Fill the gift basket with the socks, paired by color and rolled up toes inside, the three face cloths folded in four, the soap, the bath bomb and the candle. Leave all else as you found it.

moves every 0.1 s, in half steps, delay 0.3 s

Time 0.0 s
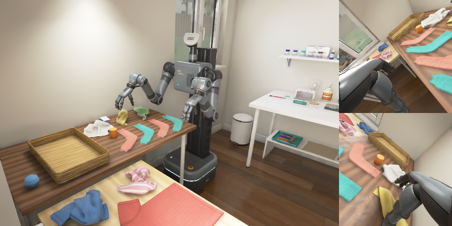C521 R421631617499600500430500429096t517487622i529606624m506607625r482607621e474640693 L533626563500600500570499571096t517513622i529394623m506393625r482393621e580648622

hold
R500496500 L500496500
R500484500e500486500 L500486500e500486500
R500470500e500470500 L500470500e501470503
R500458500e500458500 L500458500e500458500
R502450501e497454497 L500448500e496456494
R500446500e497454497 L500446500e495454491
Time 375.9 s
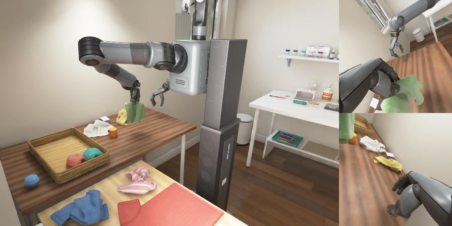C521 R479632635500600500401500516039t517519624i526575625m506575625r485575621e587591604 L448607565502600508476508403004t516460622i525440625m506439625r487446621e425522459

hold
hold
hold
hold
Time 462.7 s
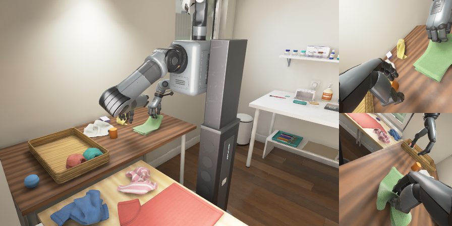C521 R478644603507599508439511422007t517537622i525560624m506561624r487556621e573575627 L439629547500600500558500419044t517483624i526423625m506423625r485423621e449564438

R482486476509500495500
R482486476508500497500m500497499
R482488476506500496500
R482494476507500494500
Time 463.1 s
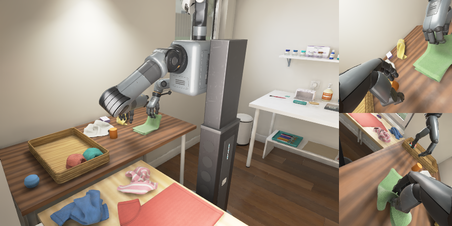C521 R475641599510599513440516422007t517537622i525560624m506561624r487556621e569575626 L439629547500600500558500419044t517483624i526423625m506423625r485423621e449564438

R479502477509500495500i499493498
R480506475509500495500r500499500
R480506475507500494500m500497499
R480506475507500494500t501511496
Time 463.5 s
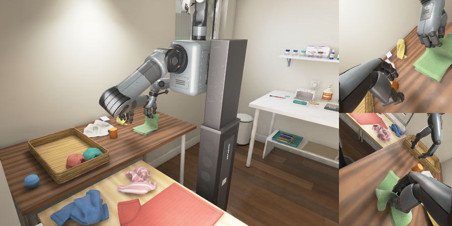C521 R470640593514597519440524423007t517537622i525560624m506560624r487556621e561577625 L439629547500600500558500419044t517483624i526423625m506423625r485423621e449564438

R482508476507500494500
R483510478509498495500
R484514481509500495500
R484516481508500497500
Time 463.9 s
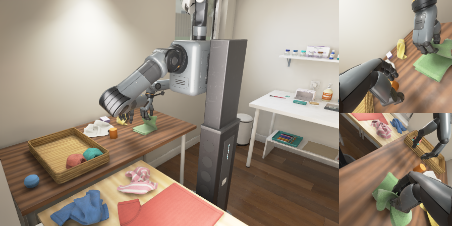C521 R467641589518595524441530425006t517537623i525559624m506560624r487556621e555578623 L439629547500600500558500419044t517483624i526423625m506423625r485423621e449564438

R484516481506500496500
R486518481507500494500
R486518481509500495500
R488522482509500495500
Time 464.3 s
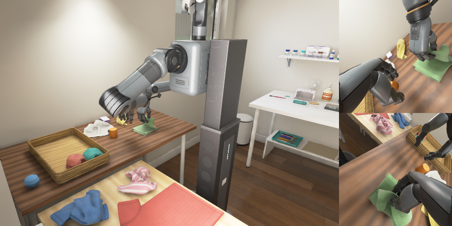C521 R463645584522593529443537427006t517537622i525559624m506560624r487555621e546580619 L439629547500600500558500419044t517483624i526423625m506423625r485423621e449564438

R487524484507500494500
R489524485507500494500
R490522487506500496500
R495514491
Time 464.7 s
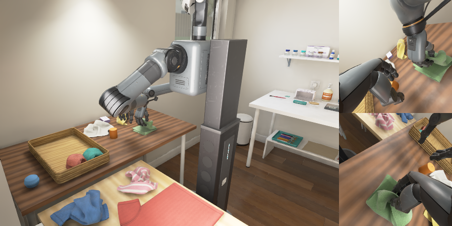C521 R460649581526590534445543429006t517537622i525559624m506560624r487555621e541581616 L439629547500600500558500419044t517483624i526423625m506423625r485423621e449564438

hold
hold
hold
R504498506503500499500
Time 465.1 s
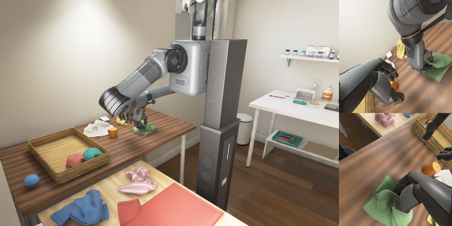C521 R459652579529588537446547430006t517537622i525559624m506560624r487555621e536582612 L439629547500600500558500419044t517483624i526423625m506423625r485423621e449564438

R508498512506500496500
R510498513506500496500
R512498513504498495500
R512496513504498495500
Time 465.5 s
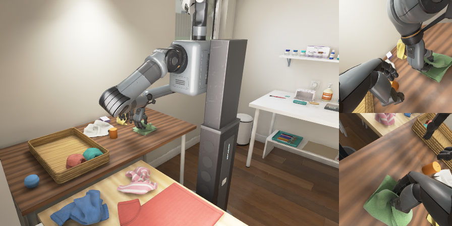C521 R459652579529588538446548431006t517537622i525559624m506560624r487555621e537581612 L439629547500600500558500419044t517483624i526423625m506423625r485423621e449564438

R510496513506500496500
R506498507
hold
hold
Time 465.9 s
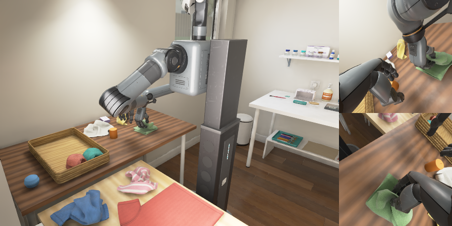C521 R462651583532585542448553433006t517537622i525559624m506560624r487555621e537580614 L439629547500600500558500419044t517483624i526423625m506423625r485423621e449564438

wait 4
R500500500497500501500
Rt501510497
R501498503497500503500t501508498i500495499
R502498501497500503500t501507498m500498500
